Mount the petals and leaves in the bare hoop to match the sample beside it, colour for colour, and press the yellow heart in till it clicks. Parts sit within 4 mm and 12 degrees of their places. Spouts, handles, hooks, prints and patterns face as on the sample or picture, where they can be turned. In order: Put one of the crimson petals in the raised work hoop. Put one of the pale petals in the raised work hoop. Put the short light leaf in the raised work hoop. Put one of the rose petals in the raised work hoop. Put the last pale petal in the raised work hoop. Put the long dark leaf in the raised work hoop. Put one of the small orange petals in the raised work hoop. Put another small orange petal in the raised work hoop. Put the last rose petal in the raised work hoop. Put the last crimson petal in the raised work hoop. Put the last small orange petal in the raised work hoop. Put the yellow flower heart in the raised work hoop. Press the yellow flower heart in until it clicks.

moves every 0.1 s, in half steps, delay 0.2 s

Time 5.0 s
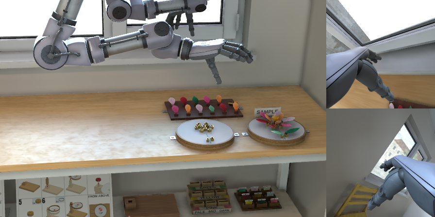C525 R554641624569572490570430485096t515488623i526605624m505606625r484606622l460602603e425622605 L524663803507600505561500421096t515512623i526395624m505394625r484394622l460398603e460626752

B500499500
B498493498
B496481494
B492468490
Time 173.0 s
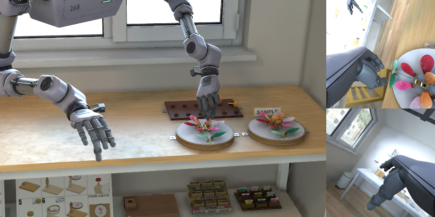C525 R463676560534571439531430435096t515488623i526605624m505606625r484606622l460602603e370657651 L547709693534592482539503592027t515474624i522433625m505432625r489460566l473462559e511614779

L499496496498432498500
L498496498498432498500
L498496498498432498500
L496496501499432496500
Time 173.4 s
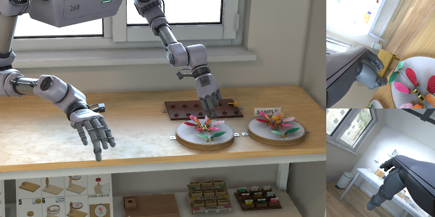C525 R463676560534571439531430435096t515488623i526605624m505606625r484606622l460602603e370657651 L547708692539592497496505600027t515474624i522433625m505432625r489460566l473462559e487629777

L496496501499434496500
L493496503500434498500
L493496503500434498500
L491496504498434498500
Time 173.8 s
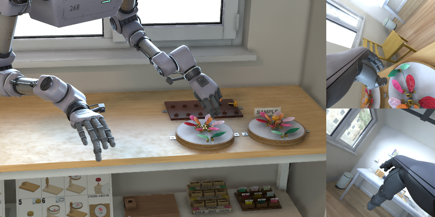C525 R463676560534571438531430436096t515488623i526605624m505606625r484606622l460602603e370657651 L546707693538592514451507587027t515474624i522433625m505432625r489460566l473462559e464642765

L489496506499434496500
L491494506501434496500
L489494506500434498500
L488496508500436498500
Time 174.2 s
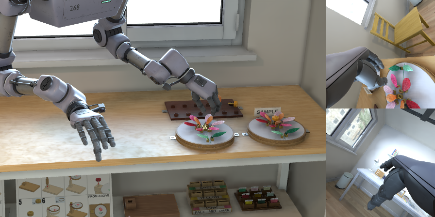C525 R463676560534571438530430436096t515488623i526605624m505606625r484606622l460602603e370657652 L544706695529591529417508555027t515474624i522433625m505432625r489460566l473462559e450650748

L487496512502436498500
L487496512502436498500
L488496510500438498500
L488496510502444498500
